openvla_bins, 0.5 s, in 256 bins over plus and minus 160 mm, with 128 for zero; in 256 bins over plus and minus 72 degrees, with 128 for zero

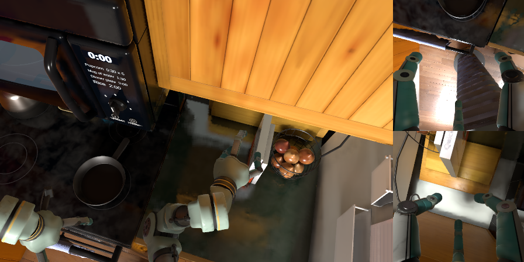R 131 45 830, 40 -57 72, -84 -55 3, 70, tips 0 -44 147, 37 21 147, -37 21 147. L -364 280 787, -1 46 89, 88 -42 23, 142, tips 0 82 147, 71 -41 147, -71 -41 147. Camera 1089, 1 -46 -89

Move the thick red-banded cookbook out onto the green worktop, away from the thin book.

154 156 154 97 120 109 125 128 129 128 128 128 128 128 128 128 128 128 128 128 128 128 255 128 128 128 128 128 128 128 128 128
